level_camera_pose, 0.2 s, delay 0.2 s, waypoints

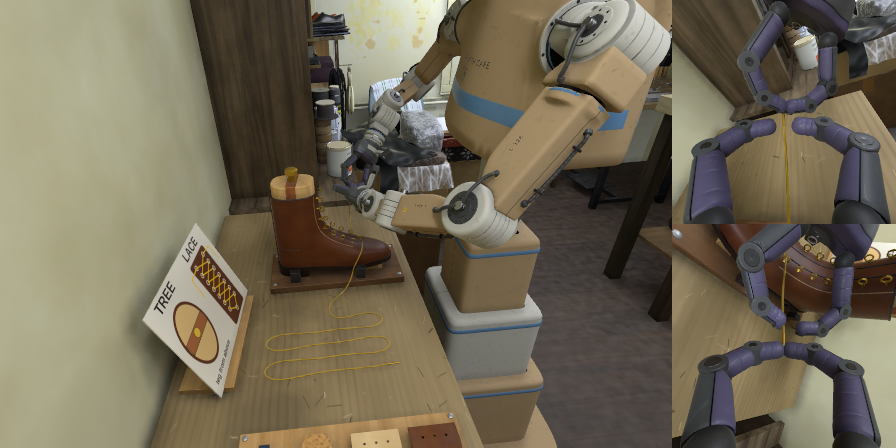R 12 474 987, -49 65 -58, -58 -74 -35, 0, tips 0 -8 130, 0 7 131. L 15 473 974, -28 23 93, 91 38 18, 14, tips 0 16 130, 0 -15 130. Base. Camera 642, -2 51 86, 100 5 0
R503618497451565442442426465000t500500500i500500500 L504618493472523593591538518014t500500500i500500500 B500500500

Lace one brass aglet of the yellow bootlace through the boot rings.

R503618498450565442443425466000t500509493i500485490 L503619496472521594591538518014i500500501 B500500499
